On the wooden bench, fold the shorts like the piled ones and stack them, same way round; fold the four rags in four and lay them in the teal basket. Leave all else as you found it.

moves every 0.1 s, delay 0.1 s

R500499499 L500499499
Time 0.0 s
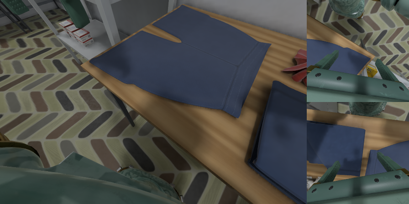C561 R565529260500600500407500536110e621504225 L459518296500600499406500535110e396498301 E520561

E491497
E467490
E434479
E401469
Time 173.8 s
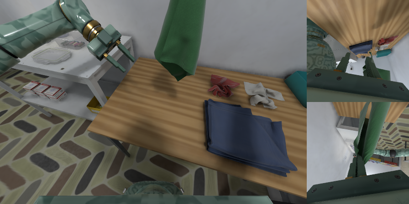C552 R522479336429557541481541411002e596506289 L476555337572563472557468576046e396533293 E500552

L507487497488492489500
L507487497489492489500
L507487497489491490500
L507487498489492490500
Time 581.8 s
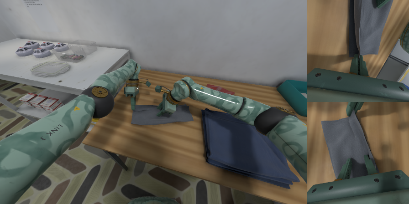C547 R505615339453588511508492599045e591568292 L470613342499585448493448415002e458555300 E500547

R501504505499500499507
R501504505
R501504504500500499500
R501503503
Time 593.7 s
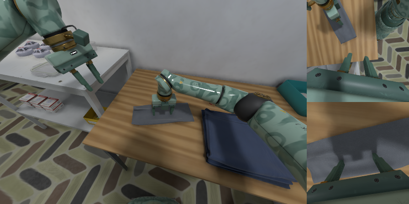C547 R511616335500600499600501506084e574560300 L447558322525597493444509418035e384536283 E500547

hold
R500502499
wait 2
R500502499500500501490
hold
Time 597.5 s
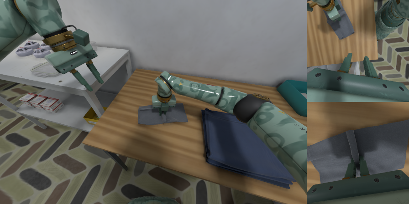C547 R511617335500600500600500506009e574561300 L447557322525597493444509418035e384536283 E500547

R500502500500500501495
R500502500499500501495
hold
R500502499500500500500
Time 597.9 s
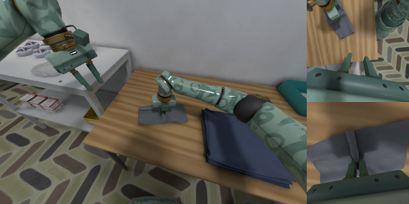C547 R511617335499600499600501506009e574562299 L447557322525597493444509418035e384536283 E500547

hold
hold
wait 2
R500498500
R500494500
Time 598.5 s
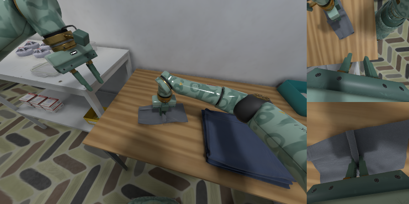C547 R511617335499600500600501506009e574562299 L447557322525597493444509418035e384536283 E500547

R500488500e500497501
R500484499
R500482499
R500482500
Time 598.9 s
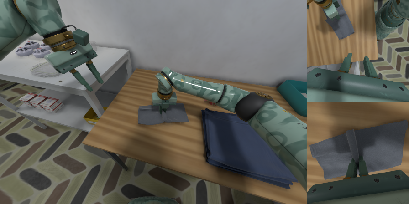C547 R510612335499600500600501506008e575560300 L447557322525597493444509418035e384536283 E500547

R501482500
R501483499
R500483499
R500482500
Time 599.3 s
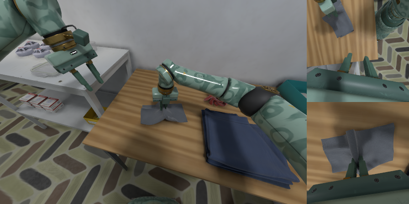C547 R511604335499600500600501506008e575555301 L447557322525597493444509418035e384536283 E500547

R500482500
R500482500
R500483500
R500483499
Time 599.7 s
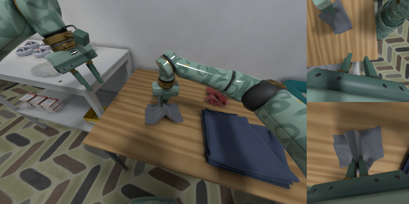C547 R511596335499600500600501506008e575550302 L447557322525597493444509418035e384536283 E500547

R500482500
R500482500500501499500
R500483499
R500483499500500500500
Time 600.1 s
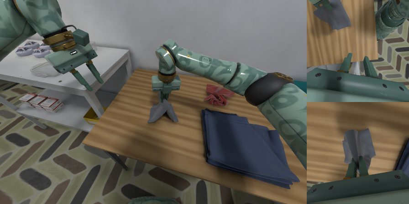C547 R511588335499600499600501505008e575544302 L447558322525597493444509418035e384536283 E500547

R500482500
R500482500
R500483500
R500483500
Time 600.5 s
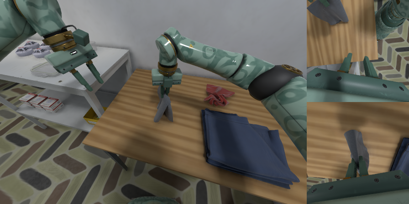C547 R510581335499600499600501506008e575540303 L447558322525597493444509418035e384536283 E500547

R500482500
R500482499
R500482499
R500482500
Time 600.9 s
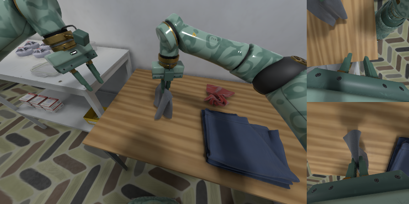C547 R510574335499600499600501506008e574535303 L447558322525597493444509418035e384536283 E500547

R500483500e497492500
R500483499
R500482499
R500483500
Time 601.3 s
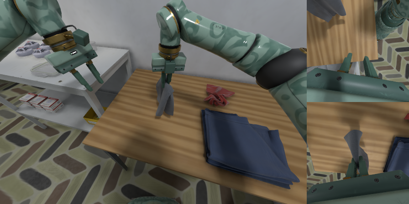C547 R510565335499600499600501506008e573529302 L447558322525597493444509418035e384536283 E500547

R500486500
R500490499
R500494499
hold
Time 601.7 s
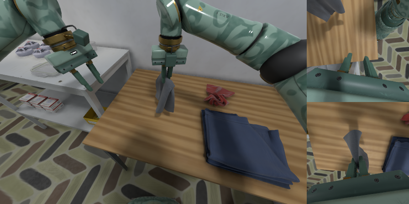C547 R510561335499600499600501506008e572526302 L447558322525597493444509418035e384536283 E500547

hold
hold
hold
hold
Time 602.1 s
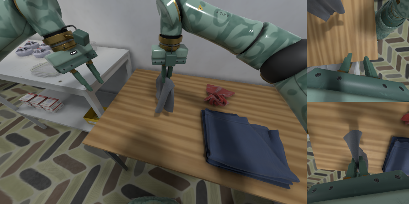C547 R510561335499600499600501506008e572526302 L447558322525597493444509418035e384536283 E500547

hold
R507498501500500499500
R515496501500501498500
R523493502501501498500
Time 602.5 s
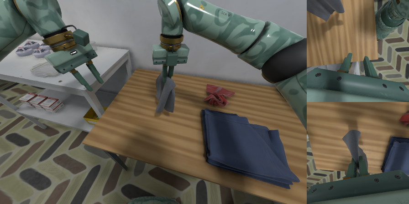C547 R512561336500600499600500506008e573526302 L447558322525597493444509418035e385536283 E500547

R528492502501501497500
R531492502500501496500
R532492502500501496500
R531493502500501497500
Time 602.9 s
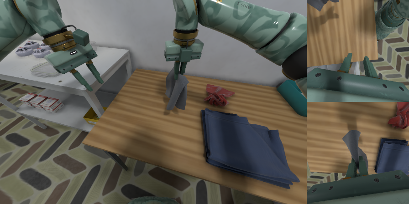C547 R524558337504600500600496504008e580522299 L447558322525597493444509418035e384536283 E500547

R531493502500501497500
R531493502500501497500
R531493502500501496500
R531493501500501496500
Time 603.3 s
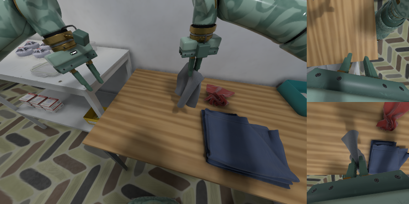C547 R538555338508600500600492503008e588519296 L447558322525597493444509418035e384536283 E500547

R531493501501501497500
R531494501501500497500e516498491
R531495501500500496500
R531495501500501496500
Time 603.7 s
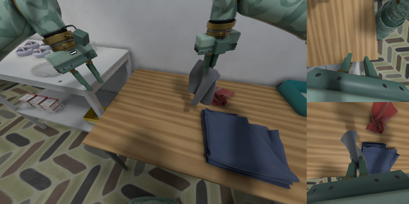C547 R551552339513599501599487502008e596516291 L447557322525597493444509418035e384536283 E500547

R531495500500501497500
R531496500501501497500
R532496500501501496500
R531496500500501496500
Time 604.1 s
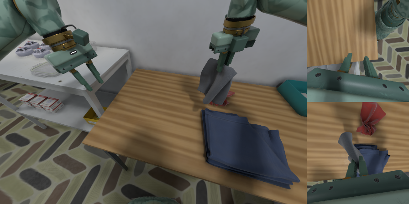C547 R565551339518598502598482501008e602514286 L447557322525597493444509418035e384536283 E500547

R531496500500501496500
R531496500500501496500
R531496500501501496500e509491488
R531497499501501496500e510494488
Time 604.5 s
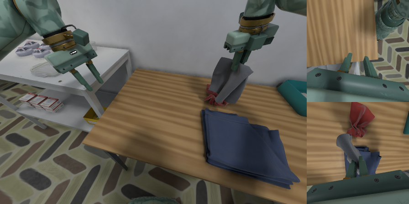C547 R579549340523597501597477499008e607512282 L447557322525597493444509418035e384536283 E500547

R531497499501501496500e510497489
R532497499500501496500
R532496499500501496500
R531497499500501497500
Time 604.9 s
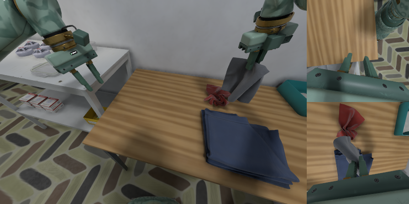C547 R593548340529596502596471497008e611510277 L447558322525597493444509418035e384536283 E500547

R531497499501501497500
R531497499501501496500
R531497498500501496500
R531497498500501496500
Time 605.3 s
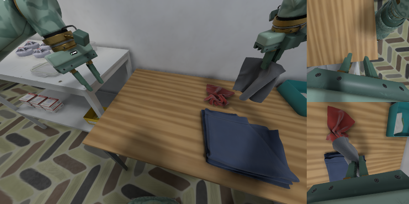C547 R607548340534594502594466496008e615510273 L447558322525597493444509418035e384536283 E500547

R531498498501501496500
R531498498501501496500
R531497497500501496500
R531498497500501496500
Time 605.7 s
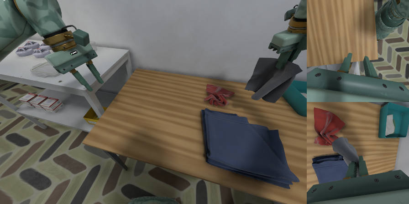C547 R620547339539592502592461494008e617510269 L447558322525597493444509418035e384536283 E500547

R531498497501501496500
R531498496501501496500
R531498495501501496500
R531498496501501495500
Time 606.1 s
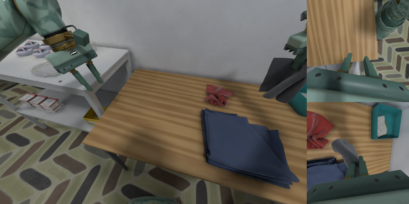C547 R636546338544590502589456492008e621512266 L447558322525597493444509418035e384536283 E500547

R531498496500501495500
R530498496500501496500
R530498496501501495500
R531498495501501495500
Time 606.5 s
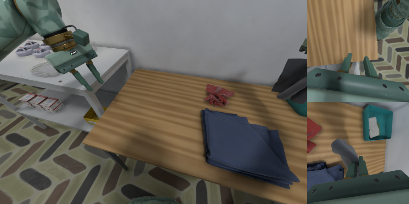C547 R648546336549587502587451491008e622513264 L447558322525597493444509418035e384536283 E500547

R531498495501501496500
R531498495500501496500
R531498495500501495500
R531498495501501495500
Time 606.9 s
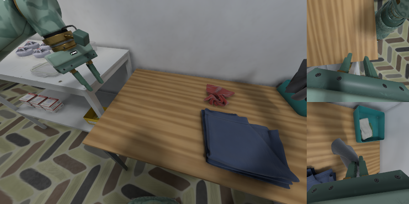C547 R663545334556583501583445489008e624515263 L447558322525597493444509418035e384536283 E500547

R530498495501501495500
R531498494501500495500
R531498494501500495500
R530498494501501496500
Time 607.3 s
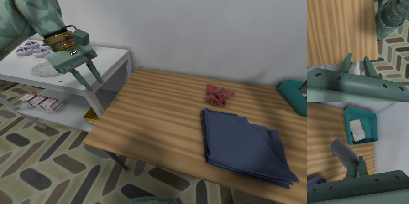C547 R675545332560580502579440488008e624516262 L447558322525597493444509418035e384536283 E500547

R531498494501501496500
R531498494500501495500
R530498494500501495500
R524498495501501496500
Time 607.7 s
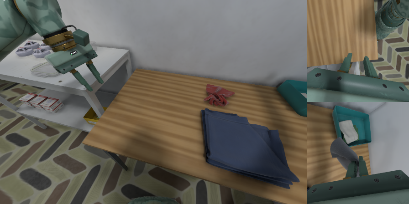C547 R689545330565576501575436486008e624518264 L447558322525597493444509418035e384536283 E500547

R516499497501501497500
R508499498
R503499499
hold
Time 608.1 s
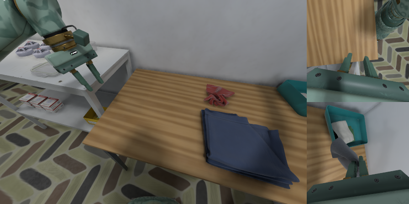C547 R695545329568574500573433485008e623519266 L447558322525597493444509418035e384536283 E500547

hold
hold
B501494502
B502483505
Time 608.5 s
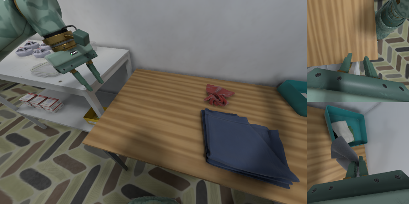C547 R695545329568574500573433485008e623519266 L447558322525597493444509418035e384536283 E500547

B502471508
B503460510
B505452512
B506448514
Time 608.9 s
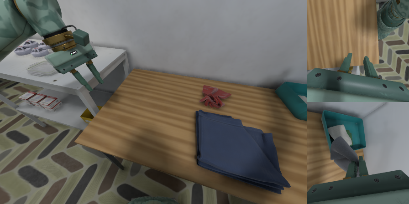C547 R695544329568574500573433484008e621519266 L447558322525597493444509418035e382536284 E500547

B505447514
B505448514
B505453513
B504463510
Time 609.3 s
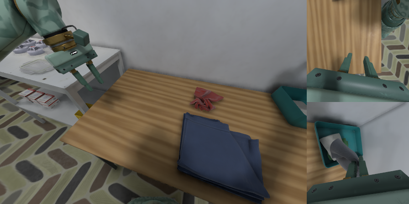C547 R695545329567574501573433485008e620519265 L447557322525597493444509418035e382536284 E500547

B502473507
B501485504
hold
hold
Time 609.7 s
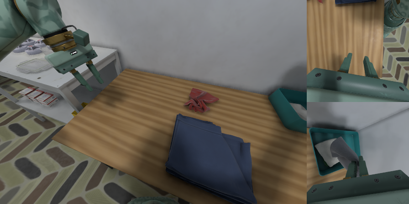C547 R695545329567574500573433485008e622519266 L447557322524597493444509418035e384536283 E500547

hold
hold
hold
E495499
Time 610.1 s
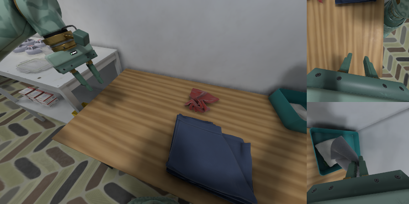C547 R695545329568574500573433485008e623519266 L447558322525597493444509418035e384536283 E500547

E476497
E445494
E411492
E384489
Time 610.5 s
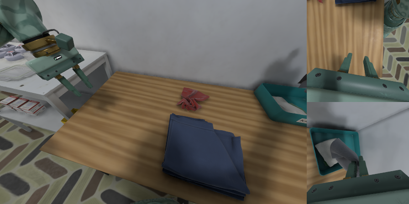C546 R673545364566574513574433499008e614520289 L430558311526597498460509409035e376536260 E489546

E370488
E371487
E386489
E415492
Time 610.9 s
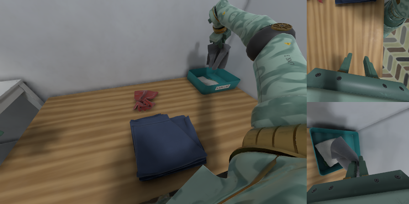C543 R590546429552574543566433534008e573521335 L400559269523597510507509401035e376537200 E461543

hold
hold
hold
hold
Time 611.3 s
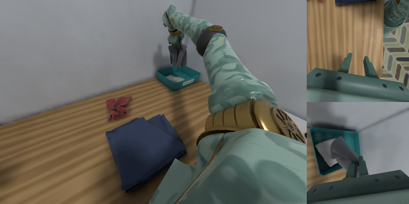C542 R543547444542574553557433548008e547521349 L394559246521597515529509405035e386538173 E448542

hold
hold
hold
hold
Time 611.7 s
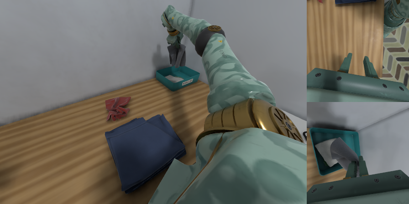C542 R542547444541574553557433548008e547521349 L394559246520597515530509405035e386538172 E448542

hold
hold
hold
hold
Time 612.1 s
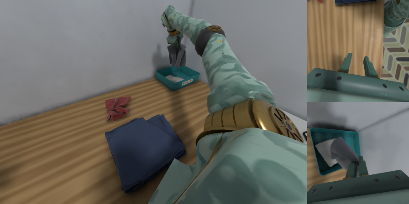C542 R542547444541574553557433548008e547521349 L394559246520597515530509405035e386538172 E448542

hold
hold
hold
hold
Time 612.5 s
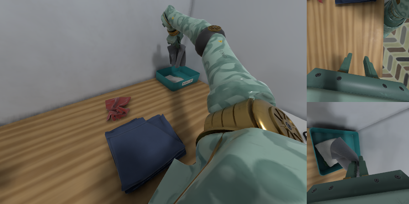C542 R542547444541574553557433548008e547521349 L394559246520597515530509405035e386538172 E448542

R507499503501500499500
R514499508503500498500
R522500513505501497500
R527501516506501497500
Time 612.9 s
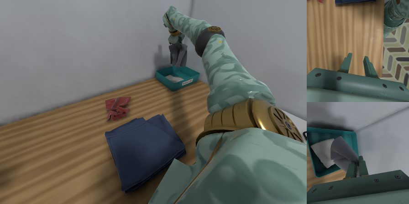C542 R546547447543571555556431546008e547522350 L394559246520597515530509405035e386538172 E448542

R528501517507501496500
R527502516507501496500
R525503515507501496500
R522503513507501496500
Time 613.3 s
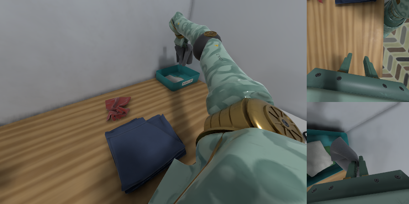C542 R559548455549562561552423537008e546526351 L394559246520597515530509405035e386538172 E448542

R520504512507501496500
R518505511507500496500
R515506509507500496500
R512506507506501496500
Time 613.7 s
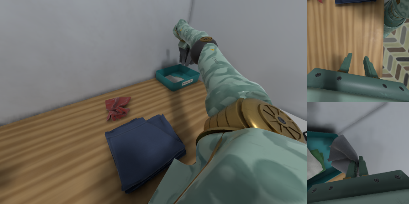C542 R567551460553553567548417528008e546530351 L394559246520597515530509405035e386538172 E448542

R509507505506501496500
R505508503506501496500
R504511501505501498500
R501513500502501499500
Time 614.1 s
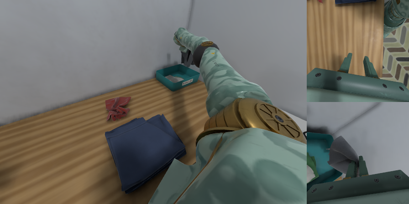C542 R570554461557544569544412520008e548533351 L394559246520597515530509405035e386538172 E448542

R500518500
R500522500500501500500
R501525499500502500500
R500524499500502501500
